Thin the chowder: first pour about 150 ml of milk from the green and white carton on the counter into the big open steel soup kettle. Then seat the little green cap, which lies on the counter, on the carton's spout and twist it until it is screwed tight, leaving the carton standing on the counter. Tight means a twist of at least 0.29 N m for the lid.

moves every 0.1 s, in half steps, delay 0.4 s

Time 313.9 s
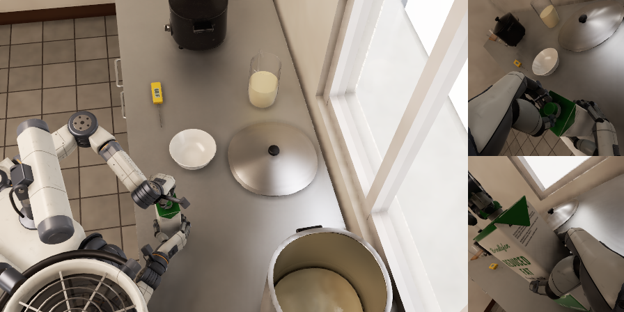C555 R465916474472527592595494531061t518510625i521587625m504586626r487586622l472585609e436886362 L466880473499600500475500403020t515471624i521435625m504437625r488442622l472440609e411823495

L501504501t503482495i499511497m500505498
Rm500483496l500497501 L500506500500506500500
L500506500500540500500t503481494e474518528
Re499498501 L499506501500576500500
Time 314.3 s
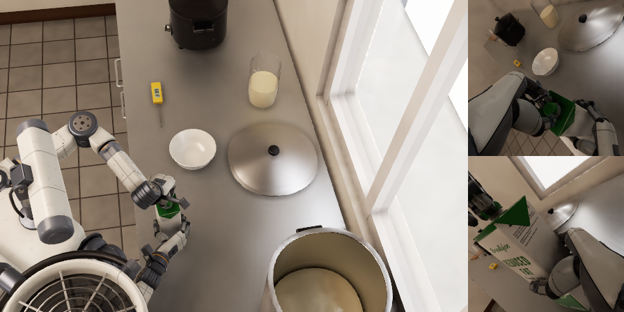C555 R465916474471527592595494531062t518510625i521586625m504586626r487586622l472585609e436886362 L466880473500600500475500403020t515471624i521435625m504437625r488442622l472440609e411823495

L499506501497592500500
Rr500495500l500498500 L499506501499594501500
L499506501499596501500e425492546
L499506501499596501500
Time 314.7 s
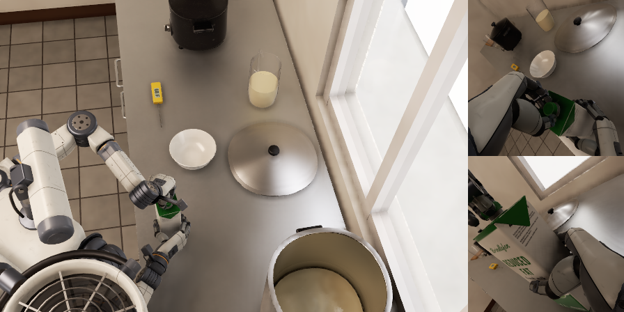C555 R465916474471527592595494531061t518510625i521587625m504586626r487586622l472585609e437886363 L466881473500600500463500407019t515470624i521435625m504438625r488442622l472440609e409824497

L497506500497590500500
L499506501497584500500t500482495i500512497
L499506501497578500500
L499506501497574500500
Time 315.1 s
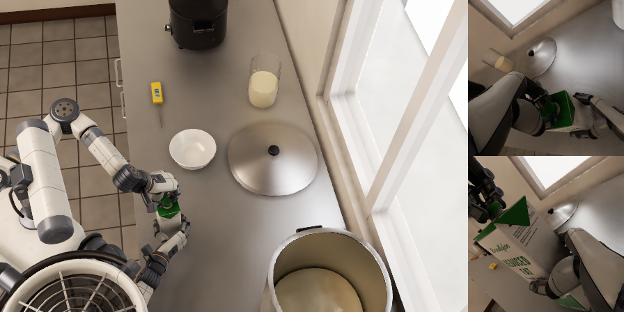C555 R465916474471527592595494531061t518510625i521586625m504586625r487586622l473585609e436886362 L466881473500600500417500445019t516470624i521434625m504438624r488442622l472440609e394823508

L497506500500570500500
L497508500500570500500t501483495i499514496
L499506501499572501500e516552493
L499506501499578501500
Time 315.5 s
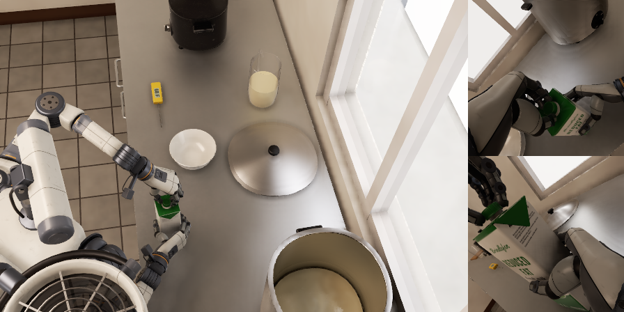C555 R465916474472527592595494531061t518510625i521586625m504586625r487586622l473585609e436886362 L466881473500600500401500514019t516470624i521434626m504438625r488442622l472440609e384824512

Rt500548486i500472496l500497501 L499508501499588501500
L499506501499594501500
L499506501497596500500
Rl499499500 L499506501497584500500t501489497i500509498m500504499
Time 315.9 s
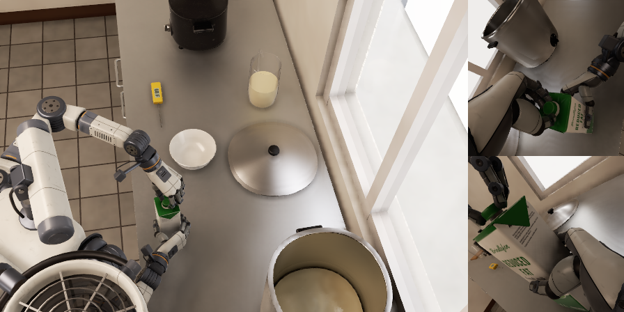C555 R465916474472527592595494531062t518510625i521586625m504586625r487586622l473585609e436886362 L466881474500600501417500556019t515469624i521434626m504437625r488442622l472440609e385831512

L497504500499550501500t500497500i500502500m500501500
Lt500501500i500498500m500499500r500498500l500498500
L497504503t500503500i500496500m500496500r500496500l500496500
Rl500497501 Lt501507500i500493500m500493500r500491500l500491500
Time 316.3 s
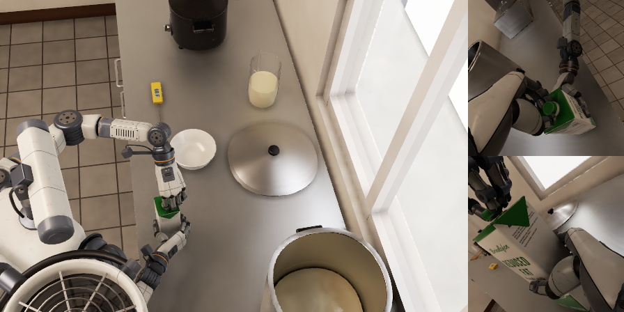C555 R465916474472527592595494531062t518509625i521586625m504586625r487586622l473585609e436886363 L466881474500600500477500597019t515469624i521434626m504437625r488442622l472440609e399836505

L499504501t501510500i500492499m501490500r500487500l501489500
Lt500507500i500496499m501490500l501490500
Rl500499500 Lm501496500r500493500l500492500
Li500501500
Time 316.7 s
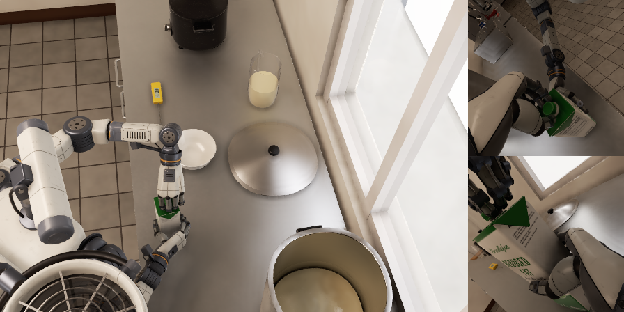C555 R465916474472527592595494531062t518509625i521586625m504586625r487586622l472585609e436886362 L466881474500600499498501600022t514471624i521432626m503436625r488441622l472439609e404836500

Lm500502500
Li500501500
hold
hold
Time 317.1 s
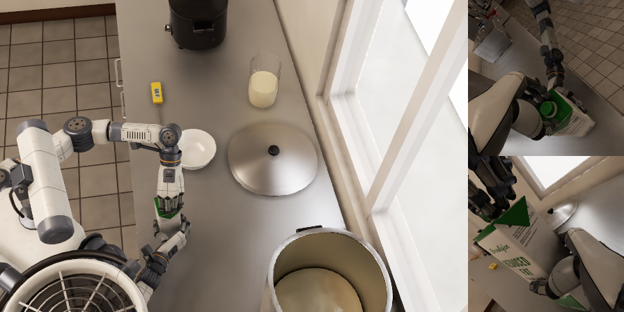C555 R465916474472527592595494531062t518509625i521586625m504586625r487586622l472585609e436886362 L466882474500600500498500600040t515480624i521425625m504425625r488428622l473427610e404836500

L500496497
L499494496500490500500
L500498497501456499500
L499502499503424500500e435500545
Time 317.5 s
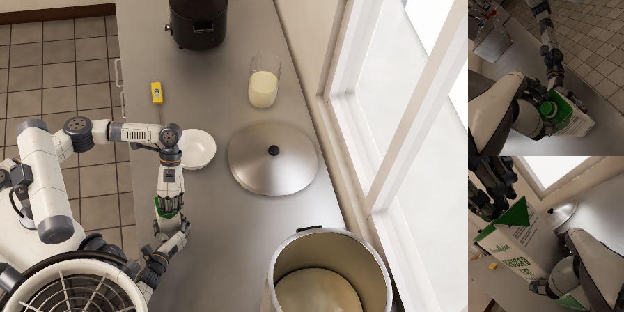C555 R465916474471527592595494531062t518509625i521586625m504586625r487586622l473586609e436886362 L466882474500600500498500600039t515480624i521426625m504426625r488426622l472424610e404836500

L499500499500412500500
L501500499500412500500
L503500500500414500500
L501500499500418500500e462468518
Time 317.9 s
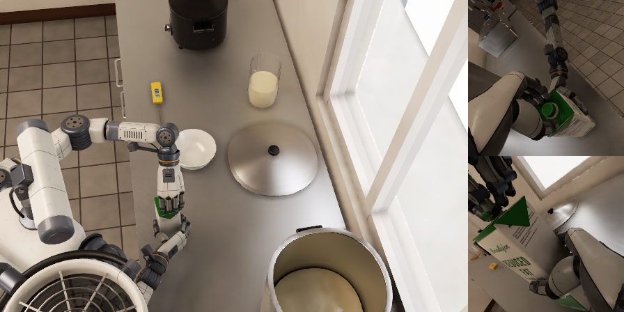C555 R465916474471527592595494531062t518509625i521586625m504586625r487586622l473586609e436886362 L466881473500600500484500599039t515480624i521426625m504426625r488426622l472424610e400837503

L501500499500422500500
L501500499500424500500
L503502500500422500500e504486501
L503500503500420500500
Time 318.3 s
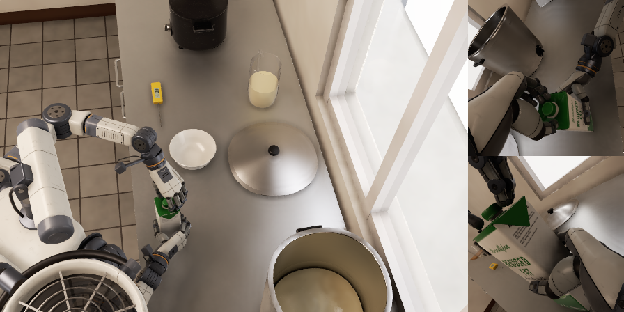C555 R465916474471527592595494531062t518509625i521586625m504586625r487586622l473586609e436886362 L466881473500600501432499574039t515480624i521426625m504426625r488426622l472424610e387834511

L503498503500416500500
L504498501501412499500
L503500500501412499500
L503500500500412500500
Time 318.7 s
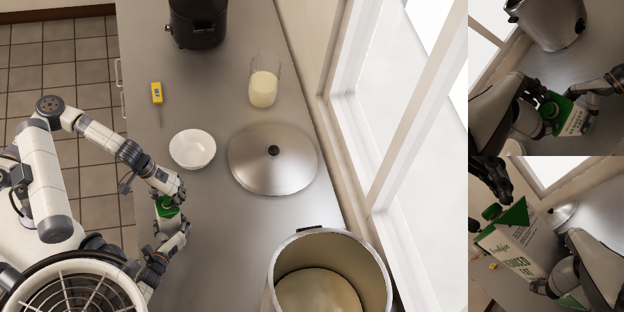C555 R465916474471527592595494531062t518509625i521586625m504586625r487586622l473586609e436886362 L466881473500600500403499525039t515480624i521426625m504426625r488426622l472424610e384828512

L503500503501410501500
L501500501501410501500
L500500500501428501500e553506457
Re501498501 L499500499501462501500
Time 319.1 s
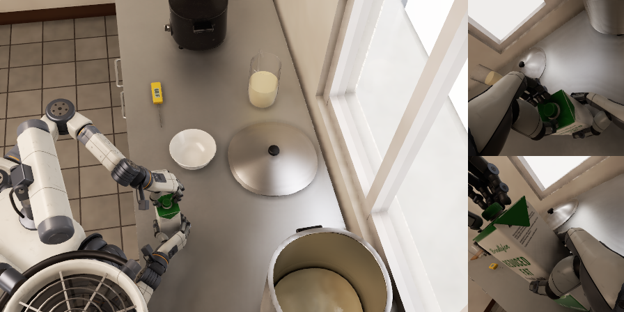C555 R465916474471527592595494531062t518509625i521586625m504586625r487586622l473586609e436887362 L466881473500600500411500454039t515480624i521426625m504426625r488426622l472424610e393828508

L500502500e507500493
Re496506499 Le500496500
Rt499548486l500497501
hold
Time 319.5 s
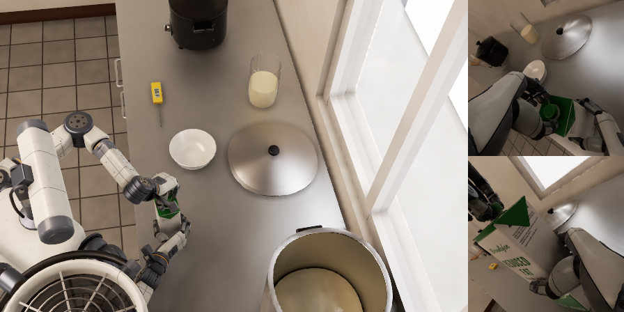C555 R465916474471527592595494531062t518509625i521586625m504586625r487586622l473586609e436886362 L467881473500600500455500411039t515480624i521426625m504426625r488426622l472424610e406830499

hold
Rl501499500 L500506500
L500510500t500495500i500504500m500505500r500505500l500504500
L500508500
